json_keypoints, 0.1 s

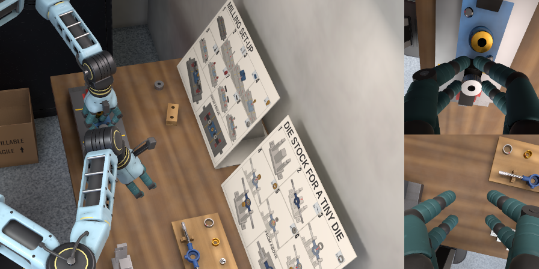R 463 -139 1036, 42 10 -90, 24 -97 0, 38, tips 19 -27 131, 19 27 131, -19 27 131, -19 -27 131. L 416 144 944, -1 0 -100, 98 18 -1, 3, tips 19 10 131, 19 -10 131, -19 -20 131, -19 20 131. Base. Camera 224 -1083 2387, 24 60 -76, 96 -28 8
{"right": {"points": [413.4, -150.5, 1144.7, 456.5, -111.0, 1036.0, 470.1, -167.0, 1036.3], "thumb": [18.6, -27.0, 131.2], "index": [18.6, 26.8, 131.1], "middle": [-18.6, 26.6, 130.9], "ring": [-18.6, -26.9, 131.1]}, "left": {"points": [416.8, 143.7, 1064.1, 427.2, 145.6, 944.0, 404.6, 141.4, 944.2], "thumb": [18.6, 9.6, 130.9], "index": [18.6, -9.6, 131.1], "middle": [-18.6, -20.0, 130.9], "ring": [-18.6, 20.2, 130.7]}, "base": [0.0, 0.0, 0.000]}

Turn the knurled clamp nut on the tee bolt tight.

{"right": {"points": [413.2, -150.5, 1144.6, 456.3, -110.7, 1036.0, 470.0, -167.2, 1036.3], "thumb": [18.6, -27.4, 130.5], "index": [18.6, 27.1, 131.2], "middle": [-18.6, 27.4, 131.3], "ring": [-18.6, -27.1, 131.2]}, "left": {"points": [427.3, 142.6, 1064.6, 437.4, 136.6, 944.6, 417.0, 147.0, 944.5], "index": [18.6, -9.2, 131.0], "middle": [-18.6, -3.6, 125.3], "ring": [-18.6, 3.9, 125.2]}, "base": [-0.1, 0.2, 0.000]}
